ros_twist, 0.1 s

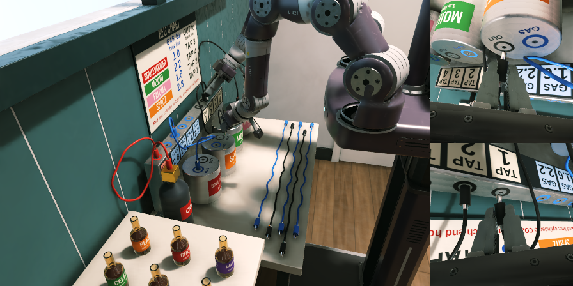R 583 -174 262, 58 38 -71, -57 82 -2, 13. L 473 -32 190, 56 -42 -71, 59 81 -1, 14. Base. Camera 170 891 740, 30 -79 -54, -95 -31 -7

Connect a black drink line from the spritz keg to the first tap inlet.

right_twist: {linear: {x: 0.068, y: 0.047, z: -0.005}, angular: {x: 0.00, y: 0.00, z: 0.00}}
right_gripper: {position: 0.000}
left_twist: {linear: {x: 0.076, y: -0.052, z: -0.016}, angular: {x: 0.00, y: 0.00, z: 0.00}}
left_gripper: {position: 0.000}
cmd_vel: {linear: {x: 0.000, y: 0.000}, angular: {z: 0.00}}
